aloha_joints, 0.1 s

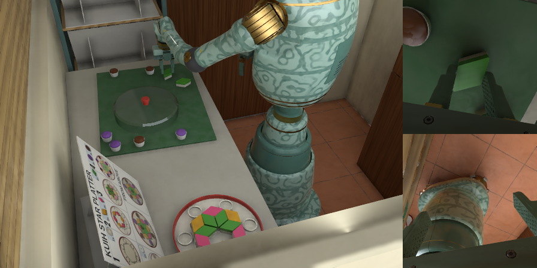R joints 32 44 -70 119 72 -103 101, 294 -175 -8, 0 1 -100, 0 -100 -1, 110. L joints 51 5 -41 59 70 -116 24, 547 116 41, 0 0 -100, -71 -70 0, 35. Torso joints 376. Base. Camera -429 1288 1034, 41 -61 -67, -83 -56 0
[0.886, 0.096, -0.716, 1.038, 1.220, -2.016, 0.420, 0.32, 0.558, 0.762, -1.228, 2.073, 1.248, -1.802, 1.764, 1.00, 0.376, 0.000, 0.000, 0.000]

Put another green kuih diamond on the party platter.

[0.883, 0.099, -0.713, 1.054, 1.227, -2.032, 0.432, 0.29, 0.558, 0.762, -1.228, 2.073, 1.248, -1.802, 1.764, 1.00, 0.376, 0.000, 0.000, 0.000]
